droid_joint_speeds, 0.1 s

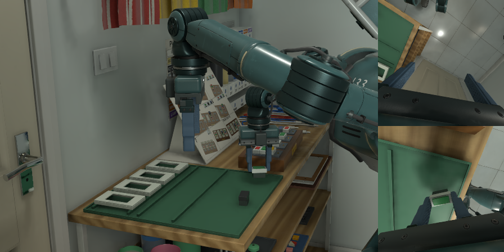R joints 103 79 -118 133 -97 77 136, 314 -305 880, -1 1 -100, -99 -13 1, 43. L joints 116 42 -92 92 -70 104 -128, 462 207 1122, 0 0 -100, 0 100 0, 110. Torso joints 370. Base. Camera 373 1166 1396, 9 -96 -26, -100 -9 -3

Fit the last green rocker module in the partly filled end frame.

[0.29, 0.47, 0.29, -0.01, 0.34, 0.49, -0.81, 0.70, 0.01, -0.01, 0.00, 0.00, 0.00, 0.00, 0.01, 0.00, -0.001, 0.000, 0.000, 0.00]
